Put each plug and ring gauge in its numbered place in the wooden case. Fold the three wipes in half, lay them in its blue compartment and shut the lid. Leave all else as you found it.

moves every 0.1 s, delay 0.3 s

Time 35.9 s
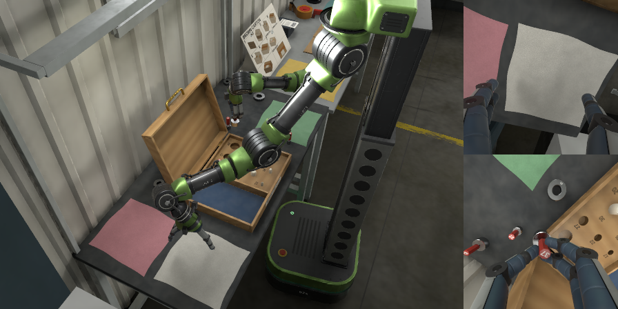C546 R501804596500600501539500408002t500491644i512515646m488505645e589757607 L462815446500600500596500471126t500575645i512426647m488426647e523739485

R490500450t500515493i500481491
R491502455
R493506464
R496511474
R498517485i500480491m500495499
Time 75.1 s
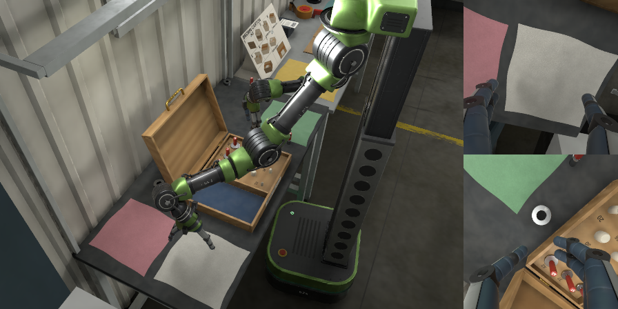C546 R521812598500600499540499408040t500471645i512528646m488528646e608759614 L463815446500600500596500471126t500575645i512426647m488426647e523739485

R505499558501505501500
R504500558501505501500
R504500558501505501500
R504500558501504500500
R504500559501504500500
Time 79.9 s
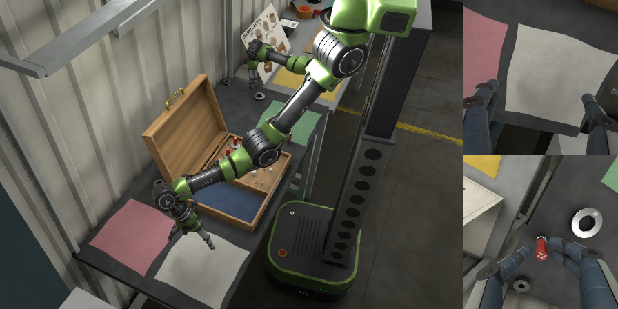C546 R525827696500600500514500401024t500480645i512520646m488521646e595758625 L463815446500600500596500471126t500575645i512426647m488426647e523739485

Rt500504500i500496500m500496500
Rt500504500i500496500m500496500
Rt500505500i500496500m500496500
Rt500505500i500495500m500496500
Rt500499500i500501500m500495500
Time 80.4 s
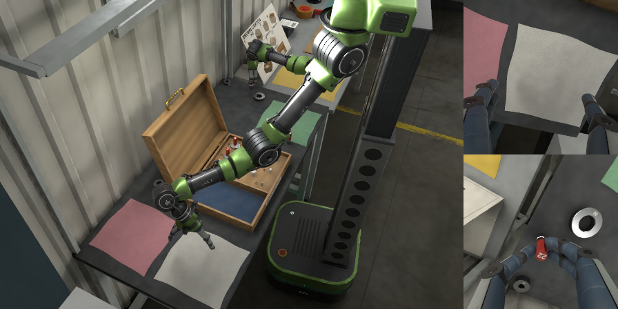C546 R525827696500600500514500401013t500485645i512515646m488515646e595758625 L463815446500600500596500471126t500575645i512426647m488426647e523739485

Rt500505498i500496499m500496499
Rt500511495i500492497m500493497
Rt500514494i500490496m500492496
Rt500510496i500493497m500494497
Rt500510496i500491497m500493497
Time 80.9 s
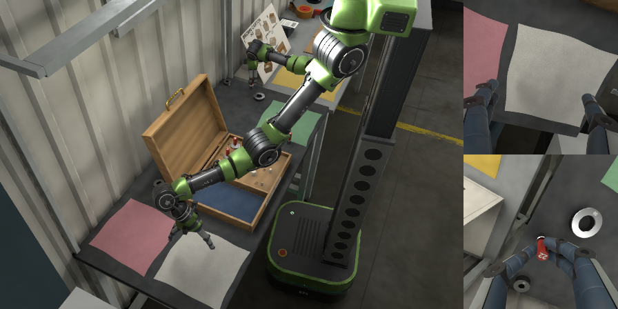C546 R525827696500600500514500401008t500487646i512513647m488512647e595758625 L463815446500600500596500471126t500575645i512426647m488426647e523739485

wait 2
R501495500
R501490500
R501482500
R501474501
R501465501t500511496i500490496m500492497
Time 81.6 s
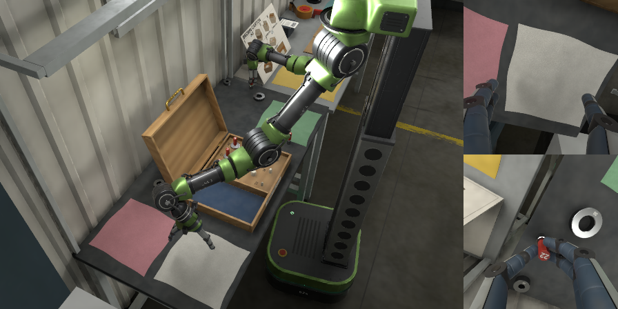C546 R525827696500600499514500401006t500489645i512512647m488512646e595758625 L463815446500600500596500471126t500575645i512426647m488426647e523739485

R501460500t500512494i500489495m500490496
R501460496t500513494i500488495m500489496
R500463491
R499470480500499500500
R497478470500498500500
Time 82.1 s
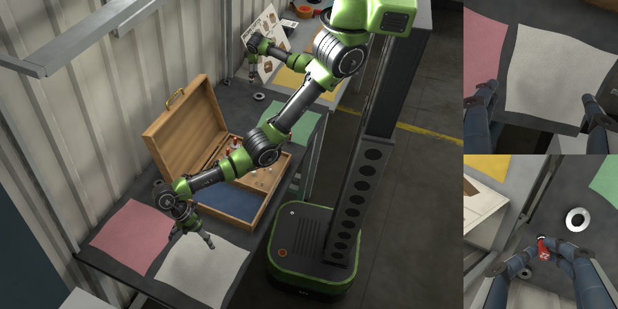C546 R525814696499600500514500401005t500489645i512512647m488512646e596758625 L463815446500600500596500471126t500575645i512426647m488426647e523739485

R497487458500496499500
R495494450500496499500
R495498444499495500500
R494499443499495500500
R495500442499495500500
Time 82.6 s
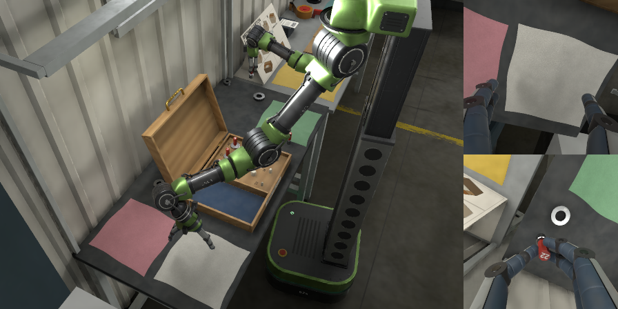C546 R524804687500600500516500401005t500489645i512512647m488512646e598759621 L463815446500600500596500471126t500575645i512426647m488426647e523739485

R494500442499495500500
R494500443499495500500
R494500443499495500500
R494499443500495500500
R495500442499495500500
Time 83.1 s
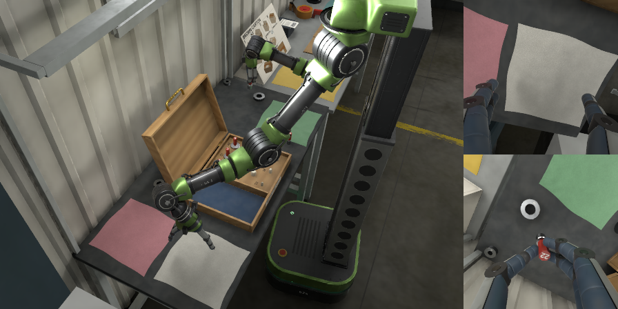C546 R521804663500600500523500403005t500490645i512512647m488512646e606759615 L463815446500600500596500471126t500575645i512426647m488426647e523739485

R495500442499496500500
R494500442499496500500
R494499443499495500500
R494499443499495500500
R494499443499495500500
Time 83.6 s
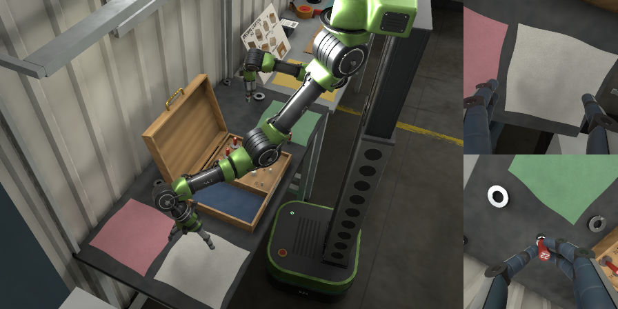C546 R518804636500600500530500405005t500490645i512512647m488512646e609759614 L463815446500600500596500471126t500575645i512426647m488426647e523739485

R494500442499495500500
R494500442499495500500
R494499442499495500500
R495499443499495500500i500487494m500489495
R494499443499495500500
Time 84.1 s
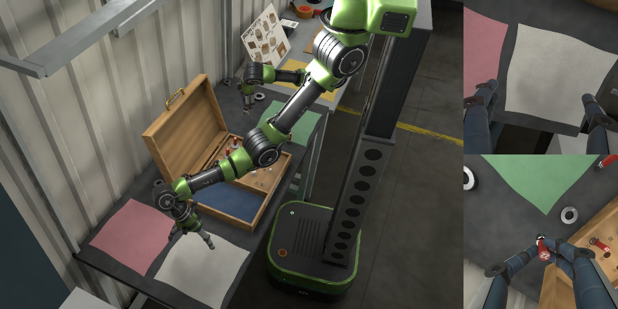C546 R515804611500600501537501407005t500490645i512512647m488512646e604759613 L463815446500600500596500471126t500575645i512426647m488426647e523739485

R494500442499495500500
R494500442499496500500
R495499442499496500500
R495499443500495500500
R495500446500495500500
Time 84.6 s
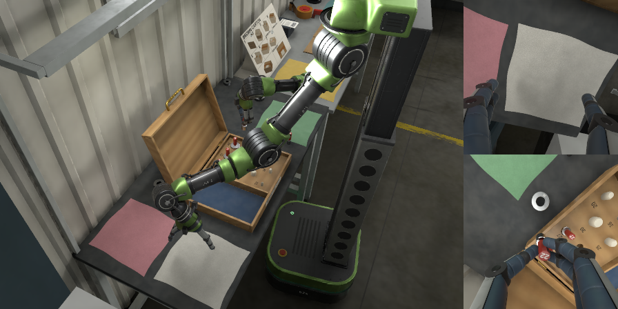C546 R512804589500600501543500410005t500489645i512512646m488511646e598759609 L463815446500600500596500471126t500575645i512426647m488426647e523739485

R496503450499496500500
R497508460499497500500
R498513470499497500500
R499519483
R500523492
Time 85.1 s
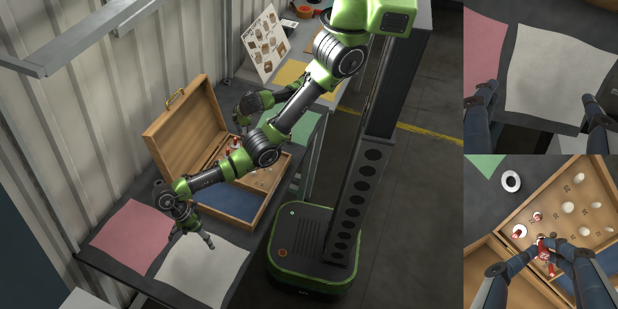C546 R509805565500600501549501413005t500489645i512512646m488511646e588756600 L463815446500600500596500471126t500575645i512426647m488426647e523739485

R501524498
R501522500
R501517501
R501511501
hold
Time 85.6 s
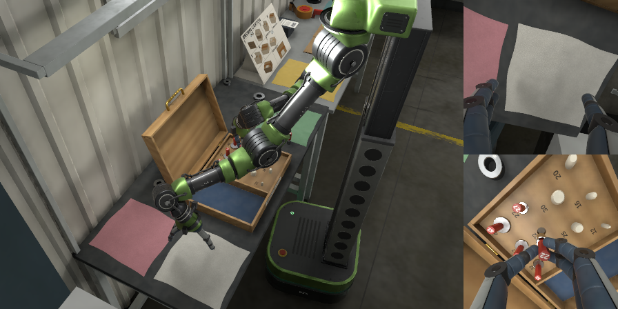C546 R508813557501600501551500414005t500489645i512512646m488511646e585755595 L463815446500600500596500471126t500575645i512426647m488426647e523739485

R502502501
hold
hold
hold
R501500501499500500500
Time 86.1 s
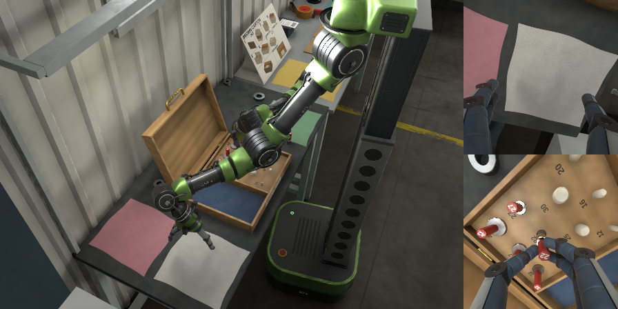C546 R508818557500600500551500414005t500489645i512512646m488511646e585754595 L463815446500600500596500471126t500575645i512426647m488426647e523739485

R501501502498500499500
R502502503497500498500
R502504503496500498500
R502504503497500498500
R502503503497500498500
hold
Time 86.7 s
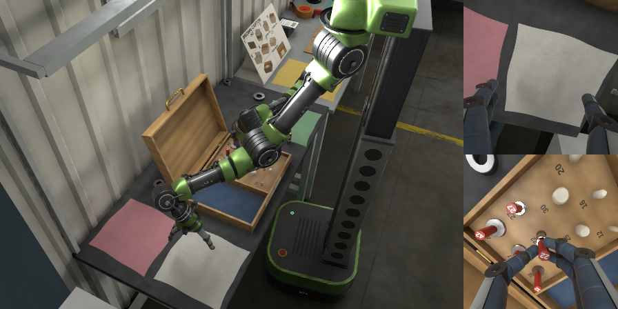C546 R508819557501600498551498414005t500489645i512512646m488511646e585755596 L463815446500600500596500471126t500575645i512426647m488426647e523739485

hold
hold
hold
R501500501
R501501501
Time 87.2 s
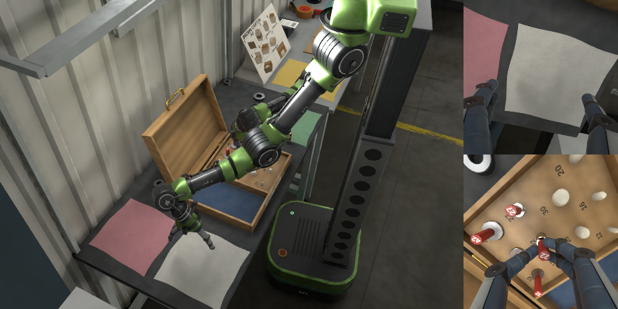C546 R509820558504600495551494414005t500489645i512512646m488511646e585755597 L463815446500600500596500471126t500575645i512426647m488426647e523739485

R501503501
R501504500
R501504500
R502504500
R502505501
R502505501t500512495
R501505501
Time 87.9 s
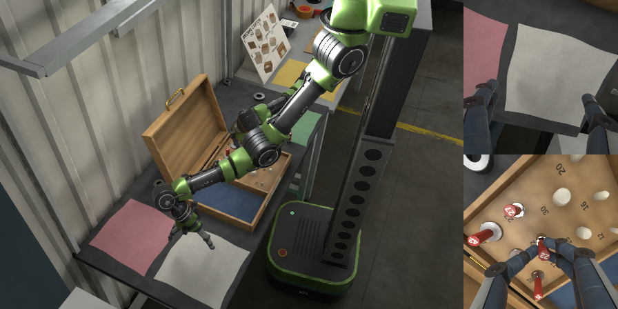C546 R509821558504600495551494414005t500489645i512512646m488511646e585755597 L463815446500600500596500471126t500575645i512426647m488426647e523739485

R501505501
R501505500
R501505500
R501504500
R502504501
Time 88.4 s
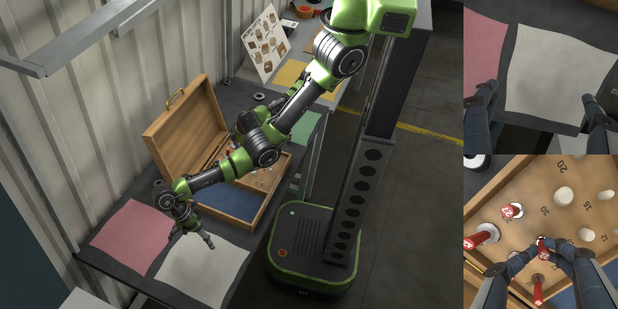C546 R509824558504600495551494414005t500489645i512512646m488511646e585755597 L463815446500600500596500471126t500575645i512426647m488426647e523739485

hold
hold
R502502501
R501499501
hold
hold
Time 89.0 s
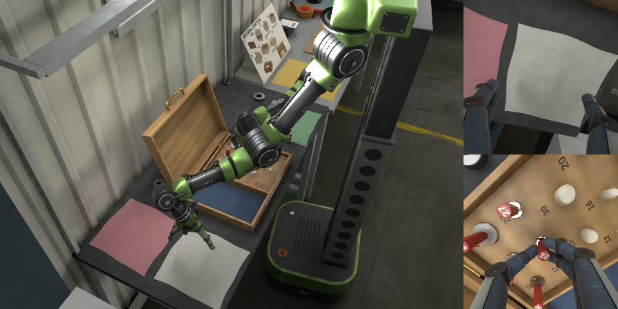C546 R509825558504600495551494414005t500489645i512512646m488511646e585755596 L463815446500600500596500471126t500575645i512426647m488426647e523739485

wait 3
Rt500511495i500488495m500490496
R502500501t500506498i500494498m500495498
Rt500499500i500501500m500501500
Rt500498500i500502500m500502500
Rt500497500i500503500m500503500
Rt500496500i500503500m500504500
Rt500490500i500509500m500509500
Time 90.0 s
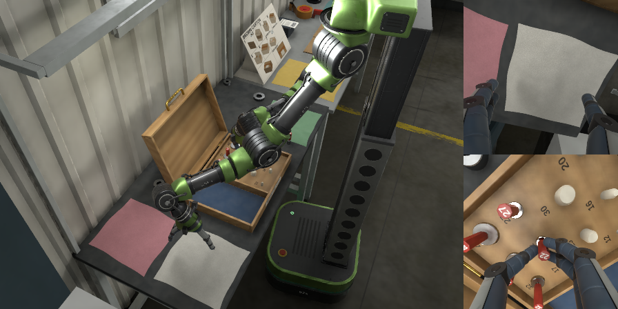C546 R509825558504600495551494414008t500487645i512513646m488513646e585755597 L463815446500600500596500471126t500575645i512426647m488426647e523739485

Rt500485500i500514500m500515500
Rt500488500i500512500m500512500
Ri500507500
Rt500497500m500502500
hold
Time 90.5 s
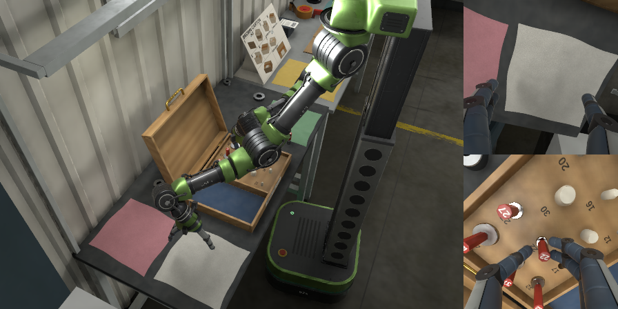C546 R509826558504600495551494414034t500474645i512525646m488526646e585755597 L462815446500600500596500471126t500575645i512426647m488426647e523739485

hold
R501497500
R501494500
R501489501
R501483501
R501479501
R501476501
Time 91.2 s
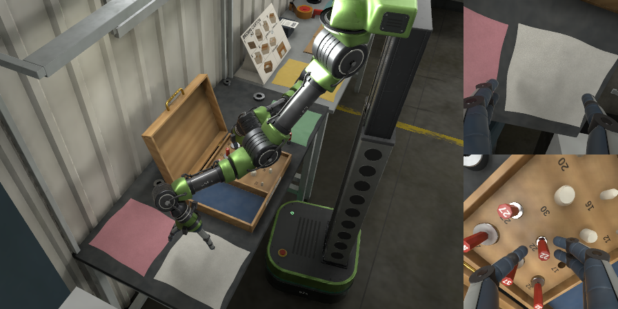C546 R509824558504600495551494414040t500471645i512528646m488528646e585755597 L463815446500600500596500471126t500575645i512426647m488426647e523739485

R501479500
R501483500
R501489500
hold
hold
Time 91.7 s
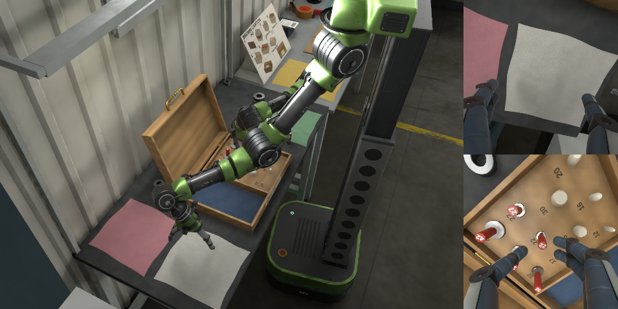C546 R509817558504600495551494414040t500471645i512528646m488528646e586755597 L463815446500600500596500471126t500575645i512426647m488426647e523739485

hold
R502499501
R506499503
R511498507501499501500
R521496512502498501500
R530495518502497502500
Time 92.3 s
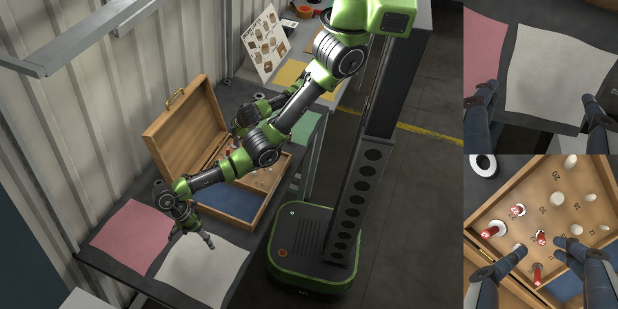C546 R509814558504600495551494414040t500471645i512528646m488528646e586755597 L462815446500600500596500471126t500575645i512426647m488426647e523739485

R540494523502496502500
R547494527503496502500
R550495529503496502500
R551496530502495502500
R551497531501495501500
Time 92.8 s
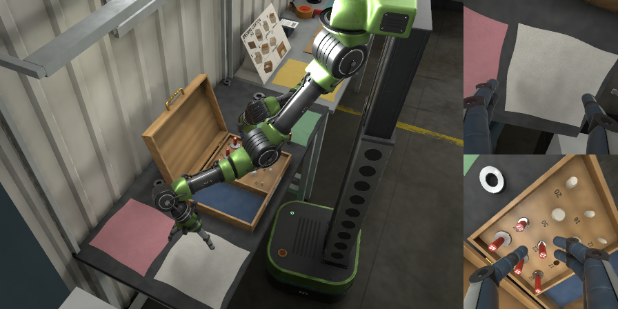C546 R517813563502600497554496416040t500471645i512528646m488528646e595758603 L462815446500600500596500471126t500575645i512426647m488426647e523739485

R550498531501495500500
R550499532501496500500
R550500531500496500500
R550500531500496500500
R548501529500496499500
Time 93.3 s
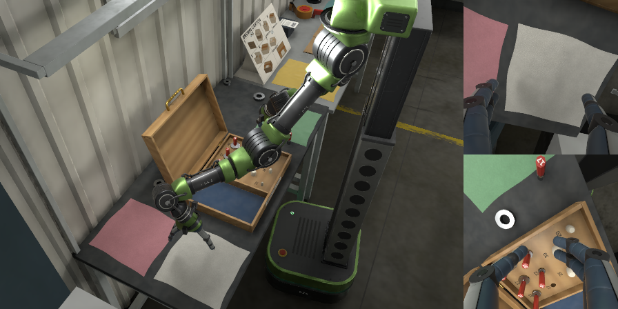C546 R538811575500600500559500420040t500471645i512528646m488528646e614759619 L463815446500600500596500471126t500575645i512426647m488426647e523739485

R542505526500497499500
R534509521500497499500
R523514514500498500500
R513516508
R507514504
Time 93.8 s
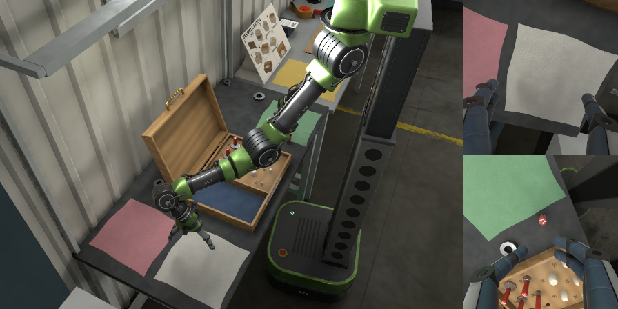C546 R560812589500600500564500423040t500471645i512528646m488528646e632753639 L463815446500600500596500471126t500575645i512426647m488426647e523739485

R503511502
R502506501
hold
hold
hold
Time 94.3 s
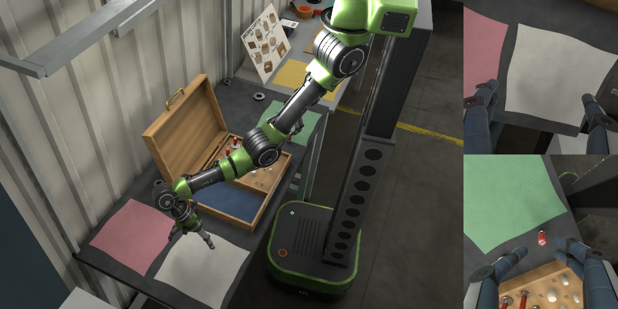C546 R564818592500600500565500424040t500471645i512528646m488528646e633752642 L462815446500600500596500471126t500575645i512426647m488426647e523739485

R501502501
R501505501
R501511500
R502515500
R502517500
R502518501
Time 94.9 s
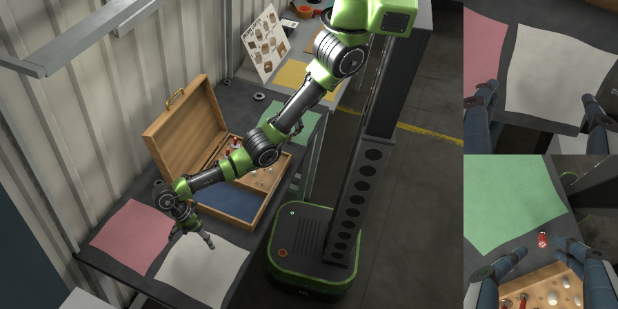C546 R564819592500600500565500424040t500471645i512528646m488528646e633752642 L463815446500600500596500471126t500575645i512426647m488426647e523739485

R501515501
R501511501
hold
hold
hold
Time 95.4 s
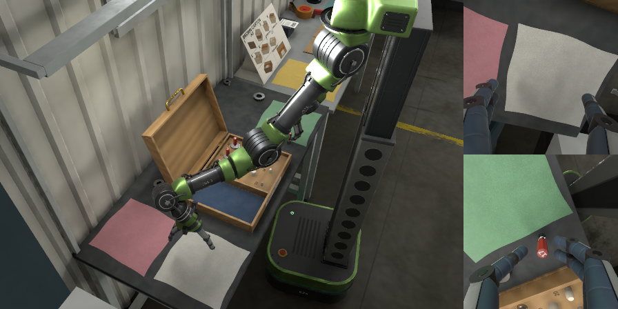C546 R564826592500600500565500424040t500471645i512528646m488528646e633752641 L463815446500600500596500471126t500575645i512426647m488426647e523739485

hold
Rt500504500i500495500m500496500
hold
Rt500504500m500496500
Rt500504500i500495500m500496500
Rt500504500i500495500m500496500
Rt500504500m500496500
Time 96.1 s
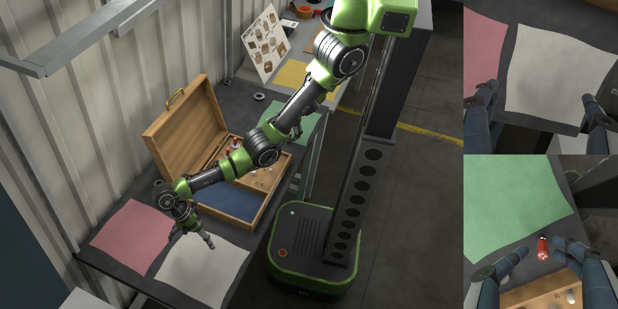C546 R564827592500600500565500424034t500473645i512525646m488525646e633752641 L463815446500600500596500471126t500575645i512426647m488426647e523739485

Rt500504500i500495500m500496500
Rt500504500i500495500m500496500
Rt500504500i500495500m500496500
Rt500504500i500495500m500496500
Rt500504500i500495500m500496500
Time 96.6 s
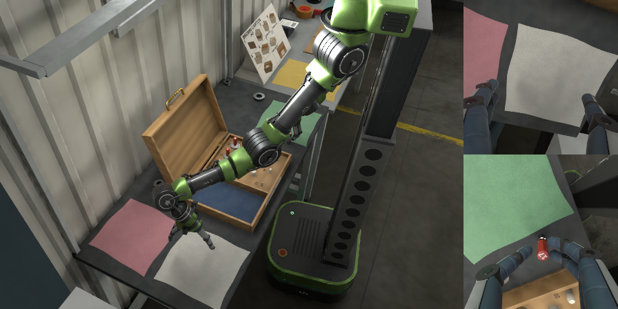C546 R564827592500600500565500424022t500480645i512518646m488519646e633752641 L463815446500600500596500471126t500575645i512426647m488426647e523739485

Rt500504500i500495500m500496500
Rt500504500i500495500m500496500
Rt500502500i500499500m500496500
Rt500499500m500496500
Rt500503499i500496499m500499500
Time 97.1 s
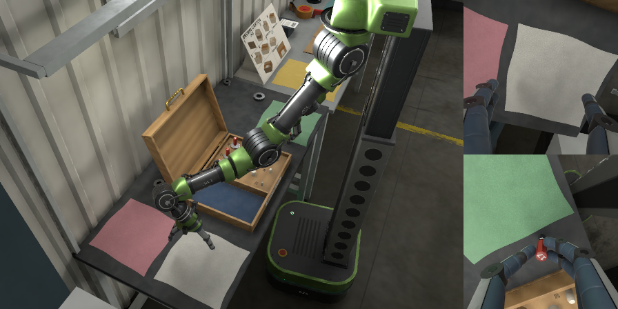C546 R564827592500600500565500424011t500485645i512511647m488514646e633752641 L463815446500600500596500471126t500575645i512426647m488426647e523739485

Rt500509496i500492497m500495498
Rt500512495i500491496m500494497
hold
Rt500509497i500492497m500492497
hold
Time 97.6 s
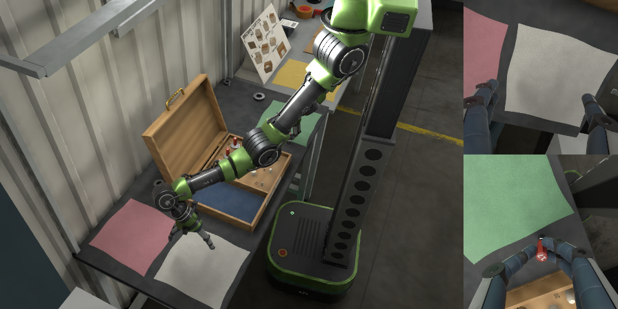C546 R564827592500600500565500424006t500487645i512509646m488512646e633752641 L463815446500600500596500471126t500575645i512426647m488426647e523739485

hold
R501496500
R501491500
R501482500
R501474501
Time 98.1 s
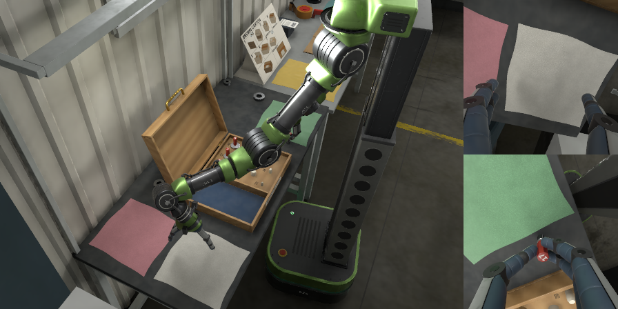C546 R564827592500600500565500424006t500487645i512509646m488512646e633752641 L463815446500600500596500471126t500575645i512426647m488426647e523739485

R501467500t500510496m500491496
R500463499t500511495i500491496m500490496
R495465493t500512495i500490496m500489496
R488471486t500513494i500489495m500489495
R479480476
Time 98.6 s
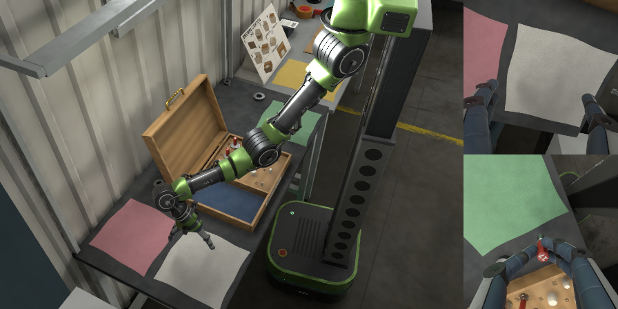C546 R564816591500600500565500424006t500488645i512509646m488512646e633752642 L463815446500600500596500471126t500575645i512426647m488426647e523739485

R472488468500501500500
R467494461
R464497458500502500500
R463498457
R462499457500502500500
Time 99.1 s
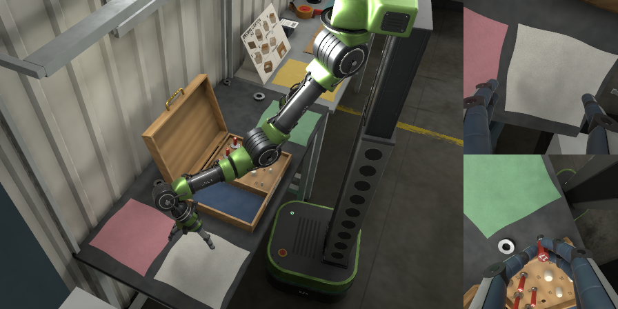C546 R557808583500600500565500424005t500488644i512508646m488512646e628755635 L463815446500600500596500471126t500575645i512426647m488426647e523739485

R462499457
R462499457
R461499458499502500500
R460499460
R457498465499502501500
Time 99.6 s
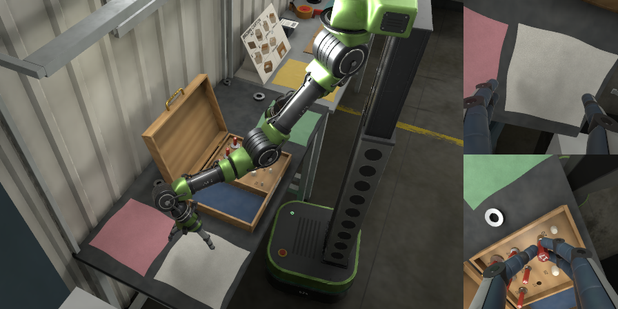C546 R540808564500600500563500422005t500488644i512508646m488512646e611759616 L463815446500600500596500471126t500575645i512426647m488426647e523739485

R454498469500502501500
R451498474500503501500
R449499478
R452501481500503501500t500512495i500490496m500488495
R457504484
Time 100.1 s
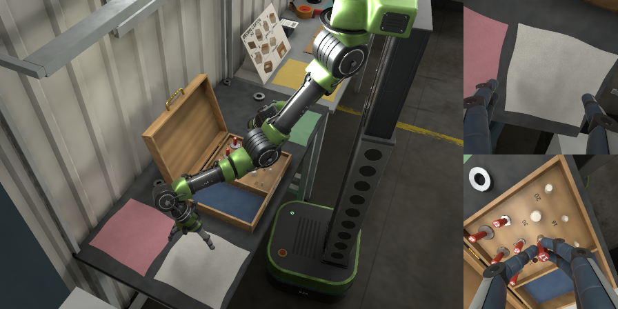C546 R519808548500600500561500420005t500488644i512508646m488512646e590756595 L463815446500600500596500471126t500575645i512426647m488426647e523739485

R467509488499502500500
R478515492
R489518496
R496519499
R500515500500500501500
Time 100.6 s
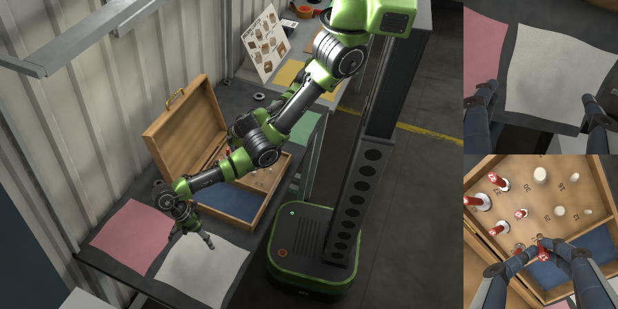C546 R502811541501600500558500419005t500488644i512508646m488512646e576749585 L462815446500600500596500471126t500575645i512426647m488426647e523739485

R501511500
R502506500
hold
hold
hold
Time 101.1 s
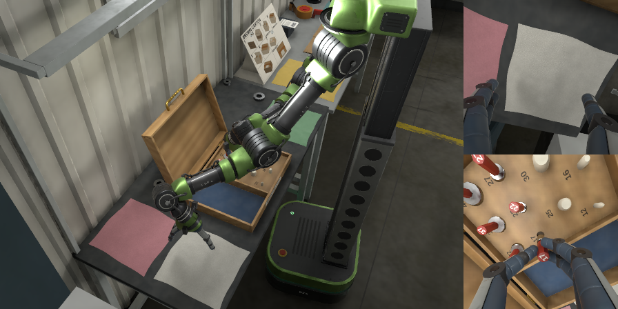C546 R501817540500600500558500418005t500488644i512508646m488512646e574747583 L463815446500600500596500471126t500575645i512426647m488426647e523739485

hold
R501500502499500500500
R501501502498500500500
R501503504497500499500
R502504504496500499500
R502504505
R501503504497500499500
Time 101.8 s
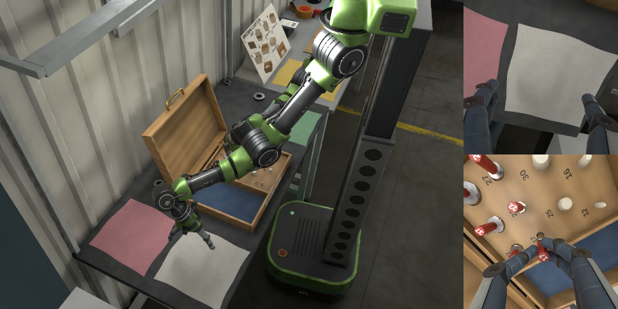C546 R501818540500600499558499419005t500488644i512508646m488512646e575748584 L463815446500600500596500471126t500575645i512426647m488426647e523739485

R501501502t500511496m500487494
hold
hold
hold
R501500501
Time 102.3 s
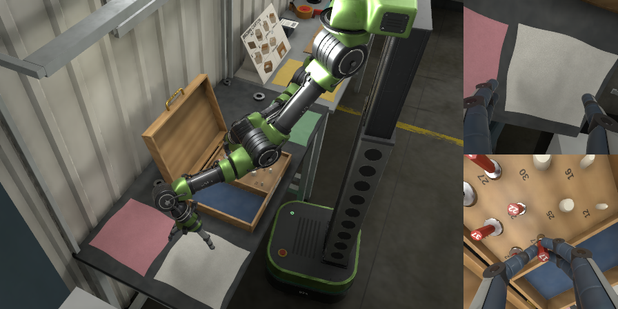C546 R501820542502600495558495419005t500488644i512508646m488512646e575749586 L463815446500600500596500471126t500575645i512426647m488426647e523739485

R501501501
R501503501
R502504501
R502505501
R502505500
